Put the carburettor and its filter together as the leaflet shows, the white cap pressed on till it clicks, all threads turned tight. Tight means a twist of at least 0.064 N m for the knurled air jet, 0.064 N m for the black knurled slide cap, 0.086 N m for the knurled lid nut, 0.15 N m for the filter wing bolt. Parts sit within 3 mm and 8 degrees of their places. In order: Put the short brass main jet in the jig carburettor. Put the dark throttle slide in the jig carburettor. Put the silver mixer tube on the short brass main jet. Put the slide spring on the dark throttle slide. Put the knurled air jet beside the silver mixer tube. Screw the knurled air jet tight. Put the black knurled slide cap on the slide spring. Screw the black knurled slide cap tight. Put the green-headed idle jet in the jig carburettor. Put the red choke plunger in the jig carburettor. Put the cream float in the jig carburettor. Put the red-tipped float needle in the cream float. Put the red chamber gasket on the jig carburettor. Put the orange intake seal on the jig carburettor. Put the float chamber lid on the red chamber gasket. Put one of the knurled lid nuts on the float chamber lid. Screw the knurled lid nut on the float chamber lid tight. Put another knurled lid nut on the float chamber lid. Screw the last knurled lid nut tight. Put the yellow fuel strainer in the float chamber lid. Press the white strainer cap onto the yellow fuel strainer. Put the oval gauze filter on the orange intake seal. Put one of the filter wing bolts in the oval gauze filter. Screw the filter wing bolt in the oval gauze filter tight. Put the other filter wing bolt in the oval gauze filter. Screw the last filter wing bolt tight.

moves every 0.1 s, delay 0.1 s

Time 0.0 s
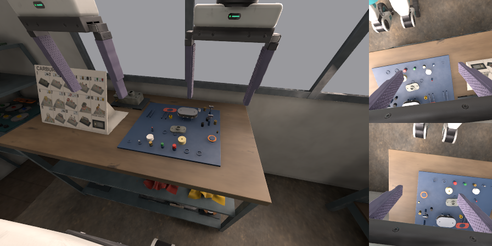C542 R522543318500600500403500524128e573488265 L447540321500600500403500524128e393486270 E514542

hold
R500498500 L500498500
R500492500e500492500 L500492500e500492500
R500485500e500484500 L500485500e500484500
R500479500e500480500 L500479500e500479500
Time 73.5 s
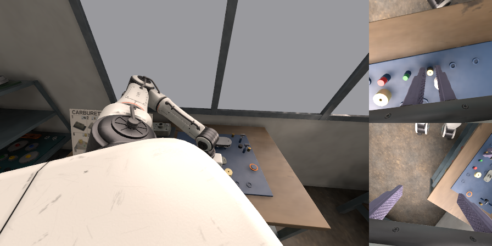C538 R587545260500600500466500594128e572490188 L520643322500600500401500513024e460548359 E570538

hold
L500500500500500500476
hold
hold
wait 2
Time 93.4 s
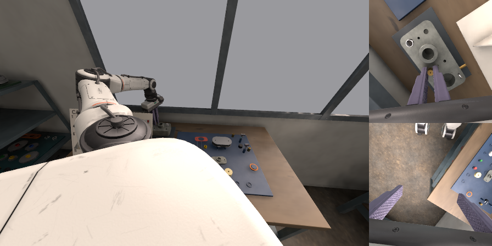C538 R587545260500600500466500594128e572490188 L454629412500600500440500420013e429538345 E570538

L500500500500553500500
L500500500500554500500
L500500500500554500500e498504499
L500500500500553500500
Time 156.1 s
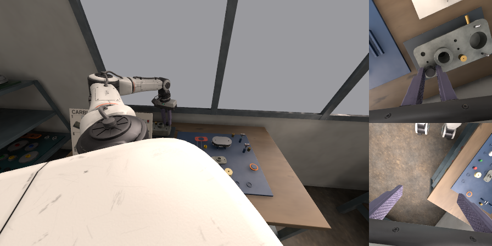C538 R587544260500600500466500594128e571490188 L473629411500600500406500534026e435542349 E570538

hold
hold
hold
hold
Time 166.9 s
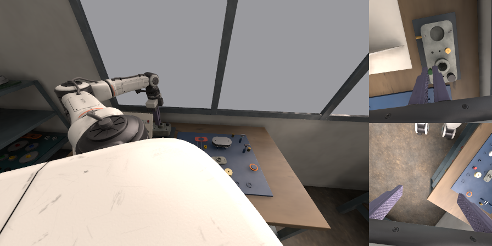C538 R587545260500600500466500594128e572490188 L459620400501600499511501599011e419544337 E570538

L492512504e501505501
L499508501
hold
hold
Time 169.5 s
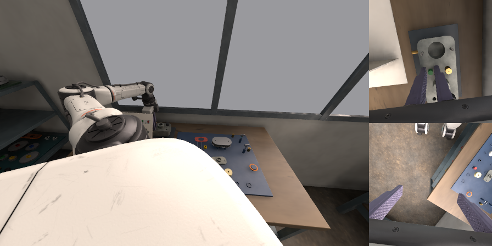C538 R587545260500600500466500594128e572490188 L453631402500600500509500600018e420547337 E570538

L501487500
L510479498
L521474495
L534475491e506497507
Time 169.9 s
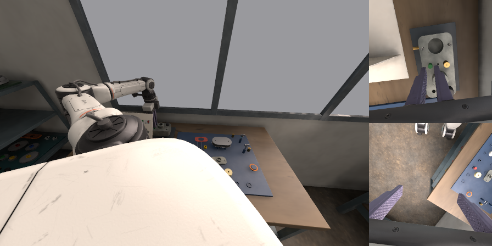C538 R587545260500600500466500594128e572490188 L456624402501600501509499600018e419546336 E570538

L542480487e508500508
L545484482e510500510
L544487477e509497509
L541490471e508500507
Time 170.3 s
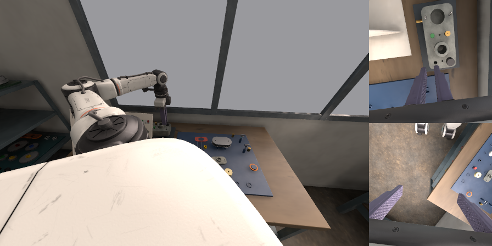C538 R587545260500600500466500594128e572489188 L475615395500600501509499600018e422544339 E570538

L537492466499500500500
L533495461
L528499456
L522502453e499501499
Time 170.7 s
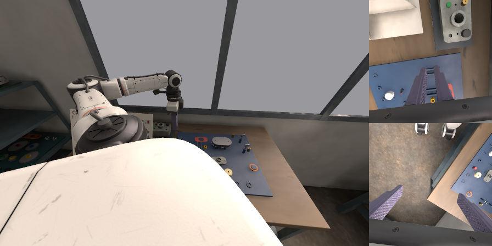C538 R587545260500600500466500594128e572490188 L490612379499600501509499600018e425544342 E570538

L516506453e498502498
L511512457e496500497
L507517464e498500498
L503517479
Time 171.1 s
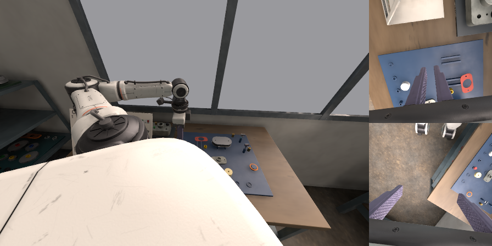C538 R587545260500600500466500594128e571490188 L497616359500600501509499600018e424544341 E570538

L501514493
L500508499
hold
L500500500
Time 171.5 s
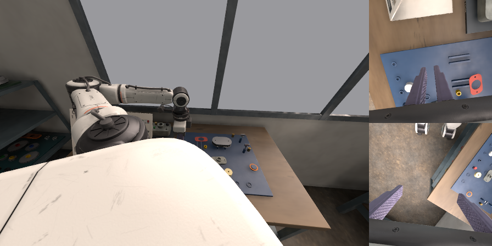C538 R587545260500600500466500594128e572490188 L497621355500600500509500600018e424543341 E570538

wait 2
B500500496
B500500485
B500500470
R501500499 L502500500 B500500455
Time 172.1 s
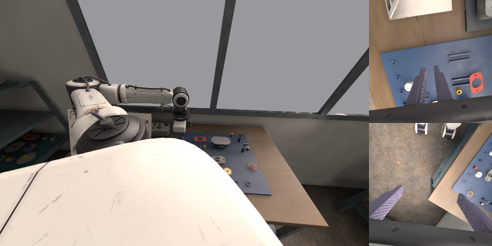C538 R587545260500600500466500594128e572490187 L497621355500600500509500600018e424544341 E570538

B500500444
L501500499 B500500436
R500500499 B500500432
B500500433
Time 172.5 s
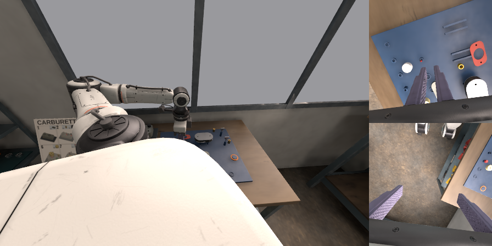C538 R587545260500600500466500594128e572490187 L498621355500600500509500600018e424543341 E570538

B500500437
B500500444
B500500455
B500500469
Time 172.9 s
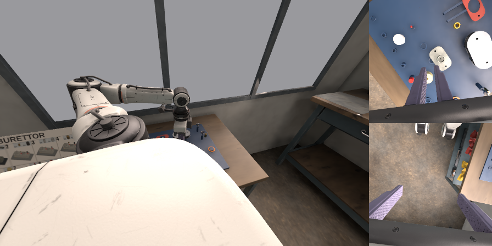C538 R587545260500600500466500594128e572490187 L498621355500600500509500600018e424543342 E570538

R499500501 L499500501 B500500484
R499500502 L498500501 B505500496
B518500501
B531500501
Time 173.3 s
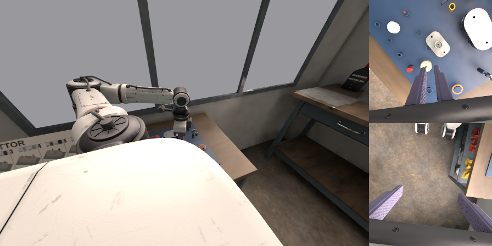C538 R587545260500600500466500594128e572490188 L497621356500600500509500600018e425543342 E570538

B536500500
B530500500
B514500501
B502500508
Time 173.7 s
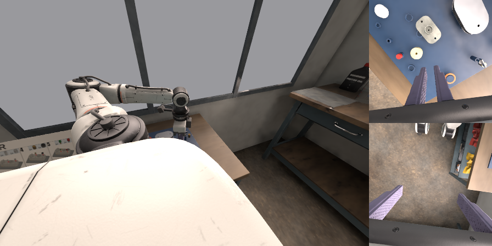C538 R587545260500600500466500594128e571490187 L497621355500600500509500600018e423543341 E570538

B498500522
L499500500 B498500539
R501501502 B499500552
L499500500 B500500561
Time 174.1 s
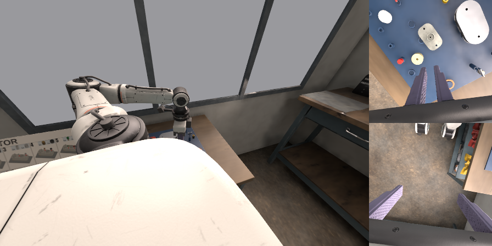C538 R587545260500600500466500594128e571490188 L497621356500600500509500600018e424543341 E570538

L498500500 B500500564
L499500500500499500500 B500500562
B501500555
B501500544
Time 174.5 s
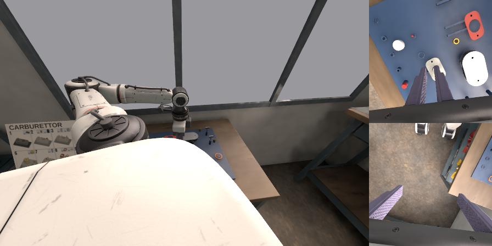C538 R587545260500600500466500594128e572490188 L497621355500600500508500600018e424543341 E570538

L501500500 B500500530
B500500513
R501500498 L502500499500501500500
hold
